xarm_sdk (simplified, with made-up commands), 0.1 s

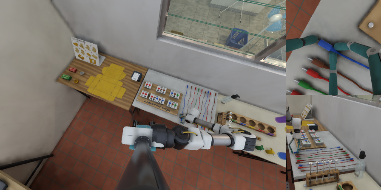R 225 -451 14, -4 1 -100, 97 -23 -4, 26, tips 0 -41 199, 7 4 200, -8 4 200. Base. Camera 28 -8 1219, 36 3 -93, 8 -100 -1
arm.set_servo_cartesian([224.6, -451.4, 14.0, -177.6, 0.1, 76.6])
arm.set_gripper_position(125)
arm.move_thumb(0.0, -41.2, 198.9)
arm.move_index(7.5, 3.6, 199.9)
arm.move_middle(-7.6, 3.6, 199.9)
base.move(0.0, 0.0, 0.0)

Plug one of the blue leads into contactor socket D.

arm.set_servo_cartesian([224.5, -451.4, 14.0, -177.6, 0.1, 76.6])
arm.set_gripper_position(91)
arm.move_thumb(0.0, -40.1, 199.8)
arm.move_index(2.0, 2.6, 198.9)
arm.move_middle(-2.1, 2.2, 198.9)
base.move(0.0, 0.1, 0.0)
